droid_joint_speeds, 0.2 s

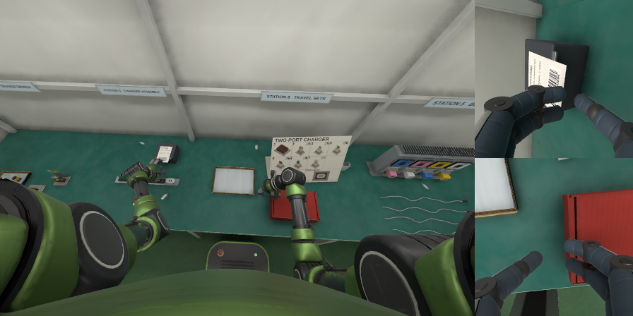R joints -3 -9 101 38 -89 94, 401 -141 136, 0 -3 -100, -1 -100 3, 24, tips 0 -21 146, 12 20 146, -12 20 147. L joints 37 12 62 12 -61 -42, 581 483 99, 84 -1 -54, -54 0 -84, 11, tips 0 32 146, 12 3 137, -12 4 138. Torso joints 804. Base. Camera 100 5 1013, 50 2 -86, 5 -100 0

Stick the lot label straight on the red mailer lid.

[0.00, 0.00, 0.00, 0.00, 0.00, 0.00, 0.81, 0.000, 0.000, 0.000, 0.000, 0.000, 0.000, 0.000, 0.000, 0.000, 0.00, 0.00, 0.00, 0.00, 0.00, 0.00, 0.93, 0.000, 0.000, 0.000, 0.000, 0.006, -0.004, 0.000, 0.006, -0.002, 0.000, 0.000, 0.000, 0.00]
